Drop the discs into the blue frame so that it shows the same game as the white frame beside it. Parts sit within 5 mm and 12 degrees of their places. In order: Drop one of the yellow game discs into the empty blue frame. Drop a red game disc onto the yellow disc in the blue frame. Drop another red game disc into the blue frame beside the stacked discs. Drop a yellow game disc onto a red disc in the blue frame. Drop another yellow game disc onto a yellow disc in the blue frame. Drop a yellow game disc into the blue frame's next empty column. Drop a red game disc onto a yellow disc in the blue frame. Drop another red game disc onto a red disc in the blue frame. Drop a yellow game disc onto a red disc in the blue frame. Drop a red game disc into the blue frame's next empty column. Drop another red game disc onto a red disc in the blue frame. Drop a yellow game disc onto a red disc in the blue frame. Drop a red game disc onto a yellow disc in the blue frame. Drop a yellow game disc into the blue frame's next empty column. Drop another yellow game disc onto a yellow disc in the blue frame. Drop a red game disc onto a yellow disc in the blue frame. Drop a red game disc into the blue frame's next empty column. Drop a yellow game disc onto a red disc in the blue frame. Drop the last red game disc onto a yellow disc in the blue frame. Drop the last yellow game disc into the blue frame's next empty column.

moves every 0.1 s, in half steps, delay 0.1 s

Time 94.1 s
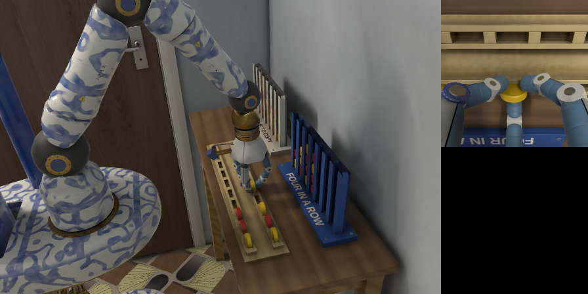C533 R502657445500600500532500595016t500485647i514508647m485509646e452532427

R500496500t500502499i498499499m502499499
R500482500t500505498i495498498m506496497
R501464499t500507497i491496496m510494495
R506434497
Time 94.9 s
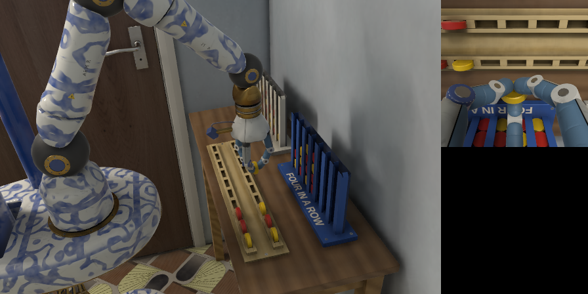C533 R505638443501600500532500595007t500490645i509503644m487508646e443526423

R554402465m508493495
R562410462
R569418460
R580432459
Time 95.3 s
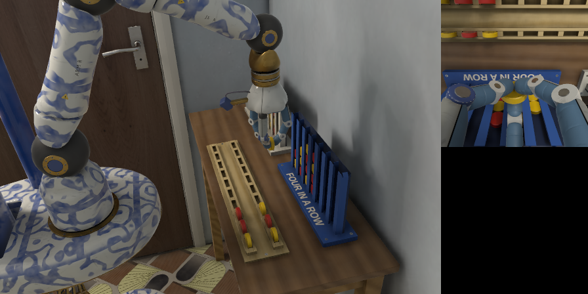C533 R515618437500600501532499595007t500490645i509504644m487508646e441525420

R590446460t500502499i496503499
R593472466
R588494472
R564518480
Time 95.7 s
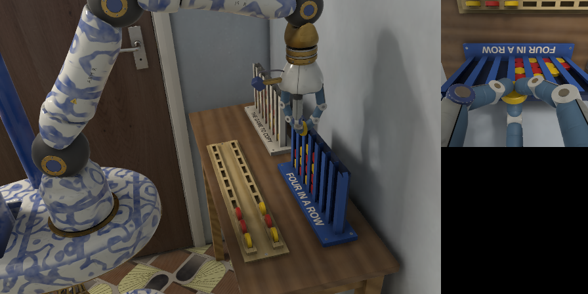C533 R533606429500600501532500595007t500490645i508504644m487508646e453532419

R538532488
R515534495499500499500i496504500m509492495
R506530497
R501518499t500503499i495498498m509495496
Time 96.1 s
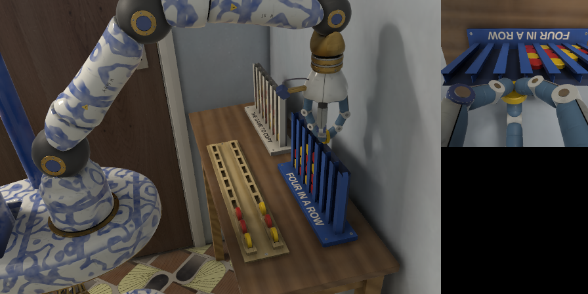C533 R542611426500600500532500595007t500490645i508504644m486508646e462538418

R500506500
hold
hold
R499504501t500502499i498500499m504497498
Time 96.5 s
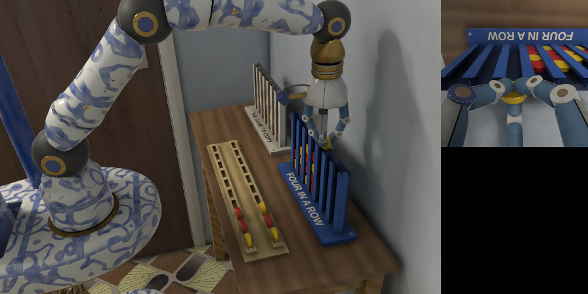C533 R542614426500600500532500595006t500490645i508503644m487508646e462539418

R499508501t500499500i500501500m500499500
R499508501i501501500m499500500
R500506500t500498500i502502500m499501500
Rt500498500i502502500m498501499
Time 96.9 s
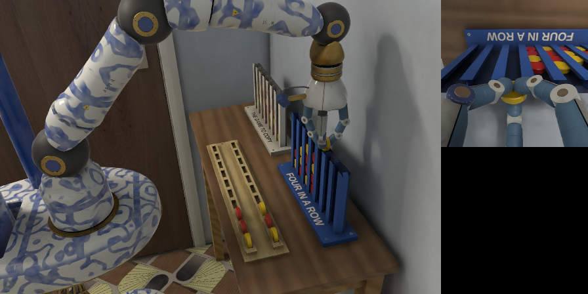C533 R542615426500600500532500595008t500489645i509503644m485508647e462539418

Rt500497500i503502500m498501499
Rt500490500i509506501m493504499
Rt500490501i509506502m494503500
Ri508506502m497502501
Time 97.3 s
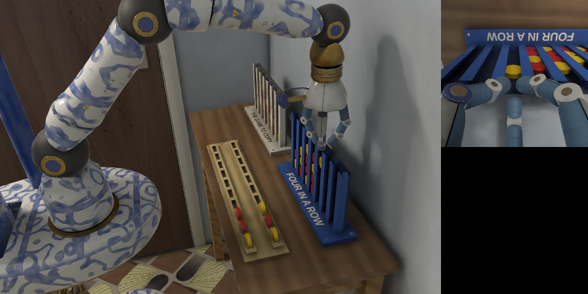C533 R542616426500600500532500595016t500485645i512505644m483510646e462539418

R497498500t500496501
R490490499
R477480498
R450484495t500499500i501501500
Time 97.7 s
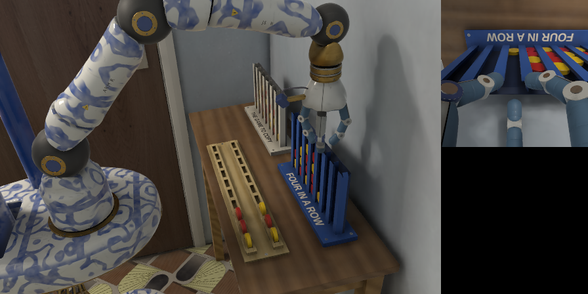C533 R541615426500600500532500595030t500477646i520511646m479512647e461538418

R425492491
R406510490
R403526490
R408546492
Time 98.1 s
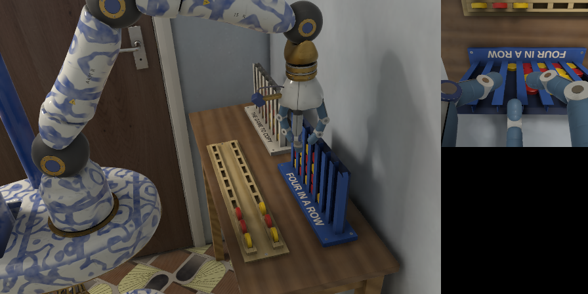C533 R527614425501600500532500595031t500476646i520512646m479512647e449529417

R419562494
R438580497
R457592499
R474600498
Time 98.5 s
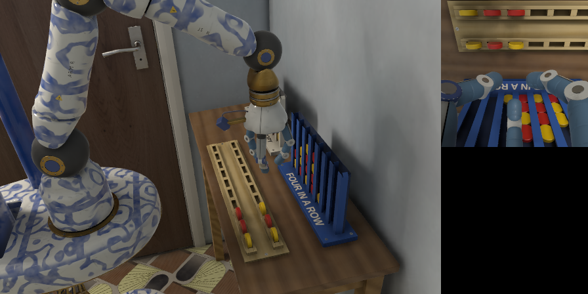C533 R510626424501600500532500595031t500476646i521512646m480512647e439524417

R487598499
R494582500e544524511
R499562499
R499544499
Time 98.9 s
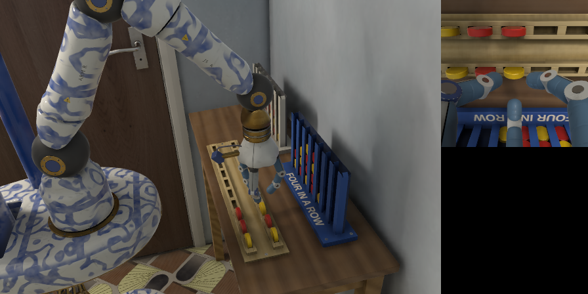C533 R507646424500600500532500595031t500476646i521512646m480512647e447528418

R500532500
R500516500
R500504500
hold
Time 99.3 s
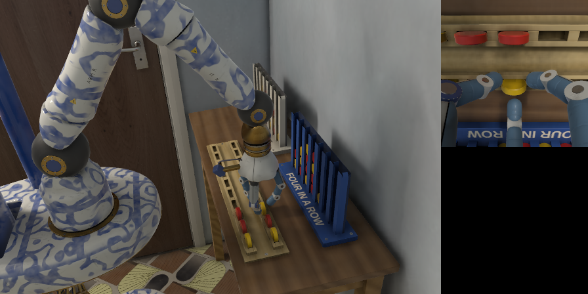C533 R506654424500600500532500595031t500476646i521512646m480512647e452531418

hold
R501508501t500502500i498499500m503498499
R500516503t500508500i493496500m505497499
R500516503t500511500i491495500
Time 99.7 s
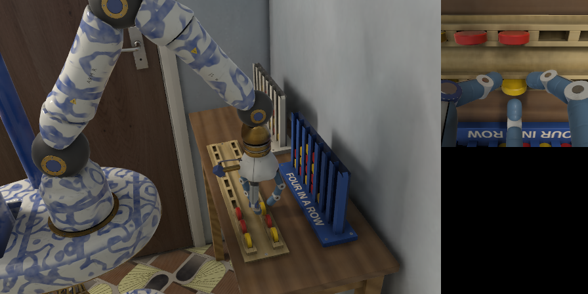C533 R506654424500600500532500595031t500476646i520512646m480512647e452531418

R500512500t500505500i496498500m504498500
Rt500505500i496497500m504498500
Rt500502500
Rt500501500i499500500m502499500
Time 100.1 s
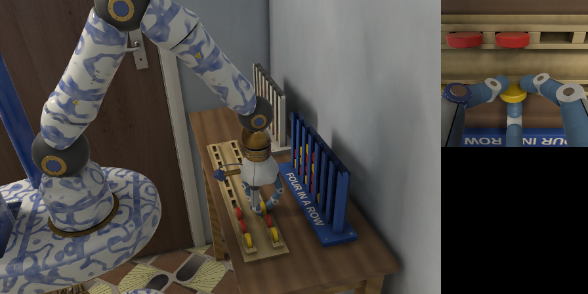C533 R507657424500600500532500595016t500485646i514508647m485509646e454532419

Rt500503499i496498498m504498498
R500498500t500506497i492496496m508495496
R500484500i491495495m509495495
R501466501t500506497
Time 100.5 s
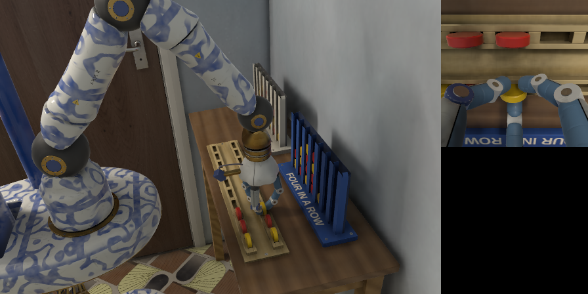C533 R507657424500600500532500595011t500488646i511506646m487508646e454532419

R504438501t500504498i495500498m509494495
R510414501i496502499
R518400501i496503500
R527396500
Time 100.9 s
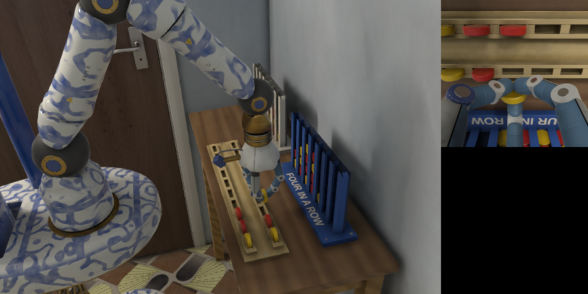C533 R508645424500600500532500595007t500490645i508503644m487508646e447528418

R537398501m508493496
R545398501
R555406502
R565412503
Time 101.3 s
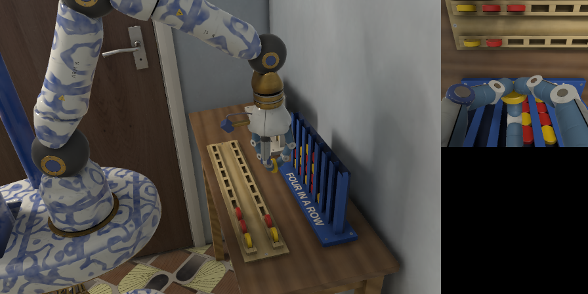C533 R515623424500600500532500595007t500490645i508503645m487508646e442525417

R577428505i496503499m509492495
R584446506
R582474507
R575498509i495499497m509495495
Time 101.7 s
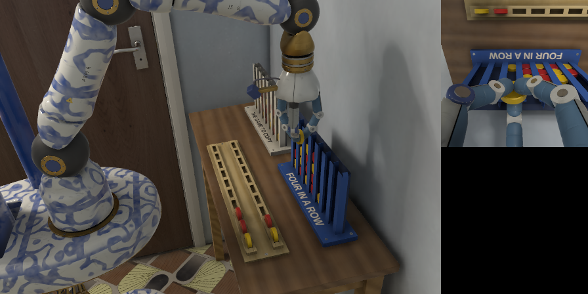C533 R530607425500600500532500595007t500490645i508503644m486507646e450530418

R554520506
R531532504
R513534501
R504528501
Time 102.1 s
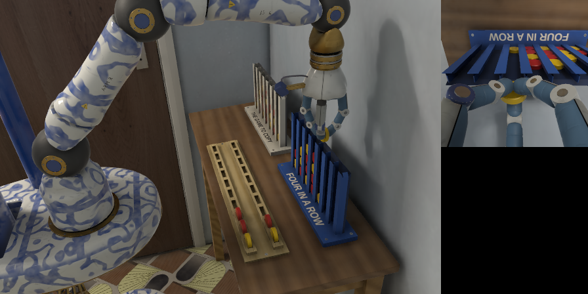C533 R542610426499600500532500595006t500490645i508502644m487508646e461538419

R501516499
hold
R500500500
hold
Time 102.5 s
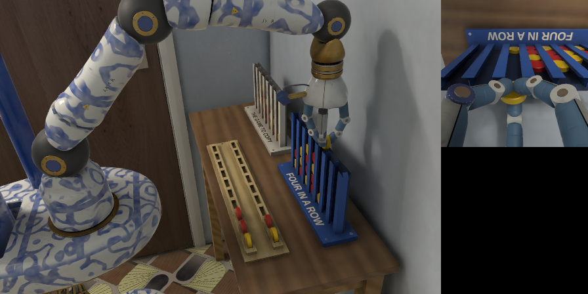C533 R542614426500600500532500595006t500490645i508502644m487508646e462539419

R500500500i497500499m506496497
R500504500t500501500i499500500m502499499
R499508501t500499500i501500500m499500500
R499508501t500498500i501501500m499501500
R499506501t500498500i502501500m499501500
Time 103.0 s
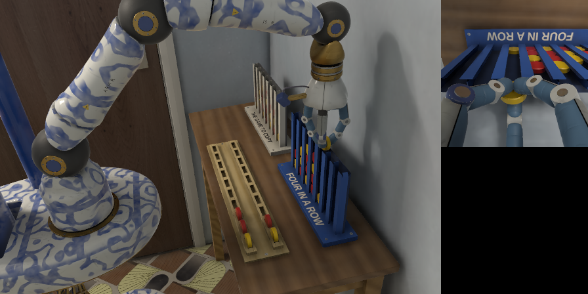C533 R542615426500600500532500595008t500489645i508502644m485509647e462539419

Rt500497500i502502500m498501500
Rt500493501i506504501m495503500
Rt500490501i509507502m494503500
Rt500491501i509507502m496502500
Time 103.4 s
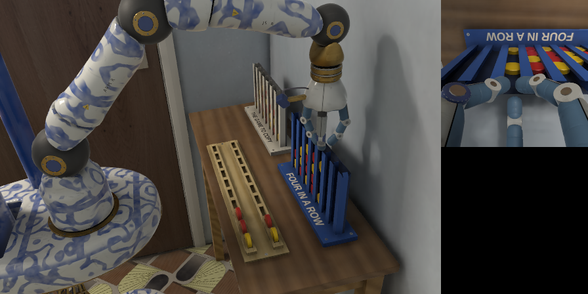C533 R542616426500600500532500595017t500484645i512505644m482510647e462539419

hold
Ri504503501
R491492498
R477482495t500499500
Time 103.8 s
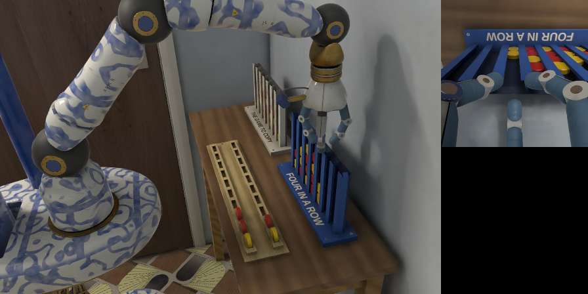C533 R542615426500600500532500595030t500477646i520511646m479512647e462539419

R447482493i501501500
R422488488
R403498488
R396508487
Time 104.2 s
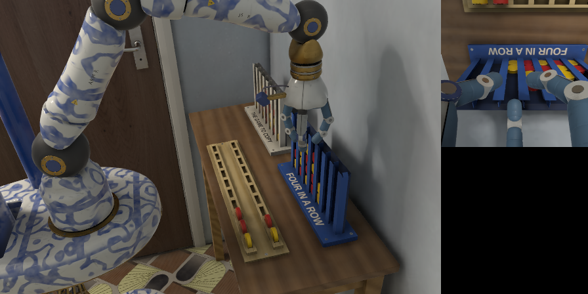C533 R530613424501600500532500595031t500476646i521512646m479512647e453531418

R396520487
R399528486
R403542488
R409554490
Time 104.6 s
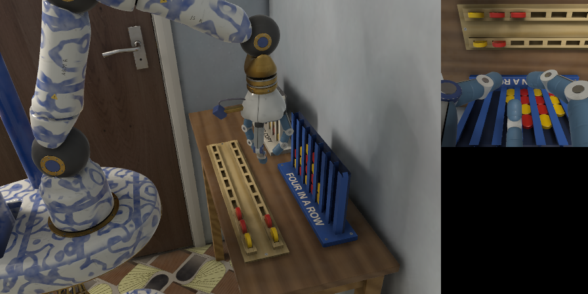C533 R508618422501600500532500595031t500476646i521512646m479512647e435522417

R427572494
R447586495
R467596497
R480598498
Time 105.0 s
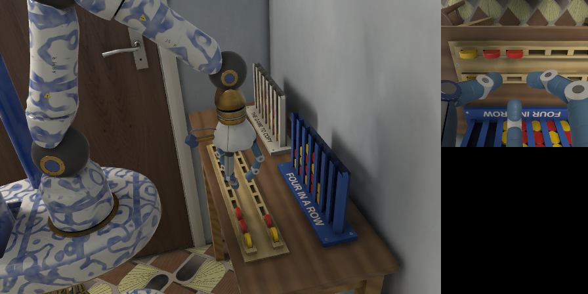C533 R494634421500600500532500595032t500476646i521512646m479512647e429520416

R490584499
R496566499
R500546500
R500534500
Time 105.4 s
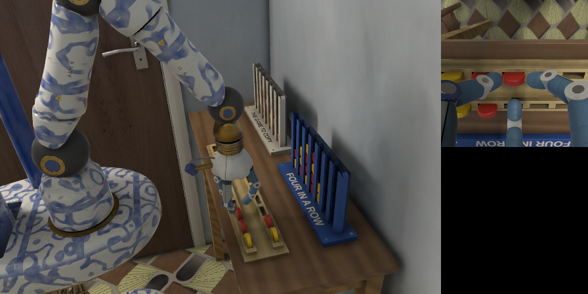C533 R492650421500600500532500595032t500476646i521512646m479512647e439524417

R500518500
hold
hold
hold
hold
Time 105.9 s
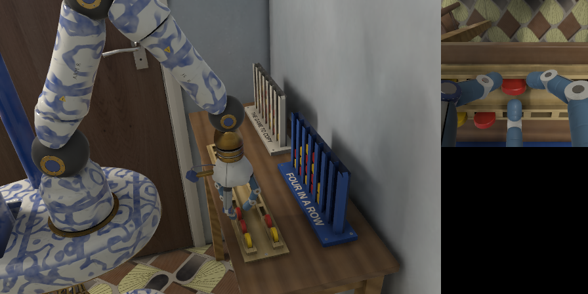C533 R492653421500600500532500595032t500476646i521512646m479512647e443526417

R500508500t500504500i496498500m504497500
R499514501t500510500i491495500m509495500
R499516501t500501500i497499499m503498499
R500510500t500505498i493496497m508496496
R500506500t500503500i498499500m503498500
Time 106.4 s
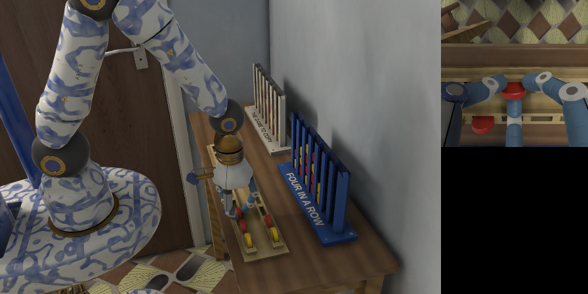C533 R492656421500600500532500595019t500483646i515509646m485509647e445527417

Rt500503501
Rt500502502i503502502m497502502
Rt500499500i499500500m501500499
R500496500t500503498i495497498m505497497
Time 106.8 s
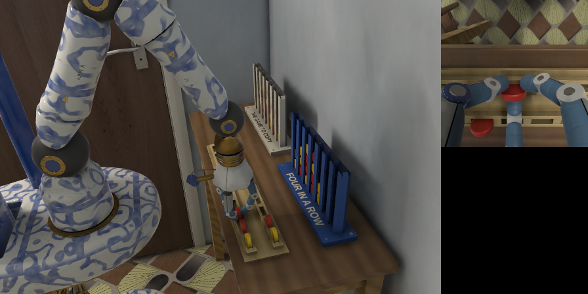C533 R492657421500600500532500595016t500484647i514508646m486508647e446527417

R500484500t500507496i489494495m511494495
R501466499
R506442500i493497497
R513420501t500504499i496501499m510493495
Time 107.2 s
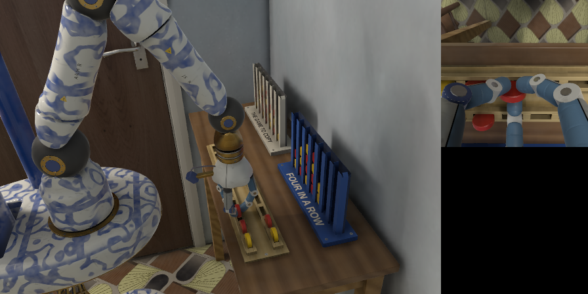C533 R492653421500600500532500595009t500488645i510504644m488508646e443526417

R524406503t500503499i496503499
R534402504m509493495
R545402503
R554408503i496503499
